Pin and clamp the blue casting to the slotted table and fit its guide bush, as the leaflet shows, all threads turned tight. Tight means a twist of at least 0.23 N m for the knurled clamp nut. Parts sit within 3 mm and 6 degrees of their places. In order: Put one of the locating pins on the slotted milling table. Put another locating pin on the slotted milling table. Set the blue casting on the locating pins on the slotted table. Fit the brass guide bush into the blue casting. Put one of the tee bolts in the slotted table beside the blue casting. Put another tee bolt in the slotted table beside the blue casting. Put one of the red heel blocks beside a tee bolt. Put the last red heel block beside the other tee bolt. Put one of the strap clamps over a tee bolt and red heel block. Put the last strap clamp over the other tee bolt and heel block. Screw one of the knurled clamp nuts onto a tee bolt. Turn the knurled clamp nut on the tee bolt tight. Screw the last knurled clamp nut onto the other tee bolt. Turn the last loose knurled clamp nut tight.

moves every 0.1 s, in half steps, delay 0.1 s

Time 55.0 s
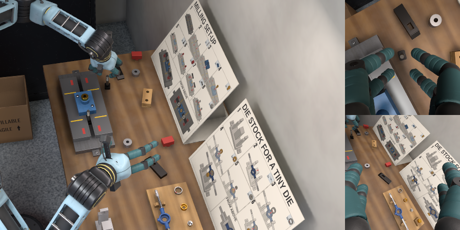C550 R503794469541540582588461475112t519434631i519566631m481566631r481434631e441837412 L476854598507591540598500482023t519520631i519480631m481479631r481520631e406803614

L498506503
hold
hold
L499518509
L501536519500498500500
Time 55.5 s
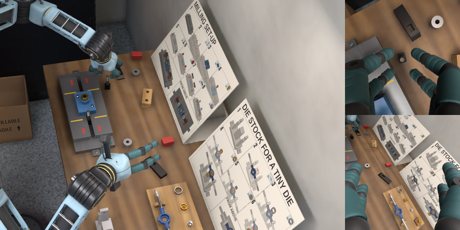C550 R503794469541540582588461475112t519434631i519566631m481566631r481434631e441837412 L477856599508591541598500482023t519520631i519480631m481479631r481520631e406804614

L502550524
L502552524
L502542520500500500500
L498532515
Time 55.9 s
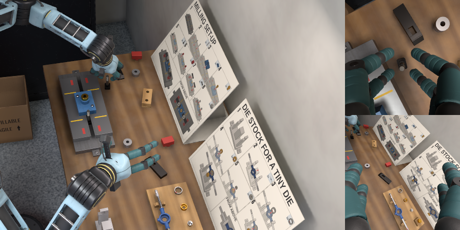C550 R503794469541540582588461475112t519434631i519566631m481566631r481434631e441837412 L477863602507591541599500483023t519520631i519480631m481479631r481520631e405806614

L498516508
hold
hold
hold
